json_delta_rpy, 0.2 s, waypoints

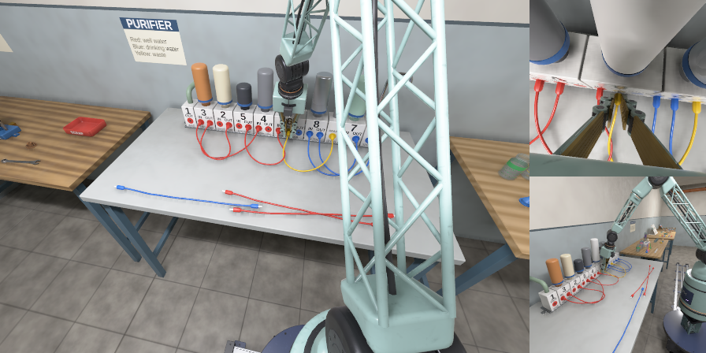R 814 -276 62, 26 -18 -95, -57 -82 0, 15. Base. Head -24 45. Camera 54 177 651, 65 -29 -70, -41 -91 0

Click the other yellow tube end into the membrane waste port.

{"arm": {"position": {"x": 8.3, "y": -5.9, "z": 0.0}, "rotation": {"roll": -0.9, "pitch": -0.7, "yaw": 0.0}, "grip": 0.00}}
